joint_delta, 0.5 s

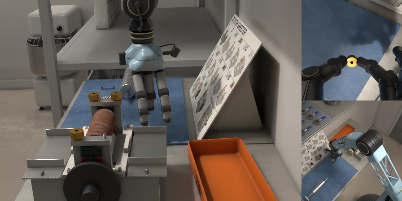R joints -2 44 -1 102 3 35 66, 732 20 80, 0 2 -100, 38 -92 -2, 17, tips 0 -21 175, 30 95 176, 0 19 177, -30 95 176. Torso joints 541. Camera 892 -1083 503, -12 93 -35, 99 12 -4

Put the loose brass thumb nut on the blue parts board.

R476542468497544460640485t500515495i500500499m500476490r500500501
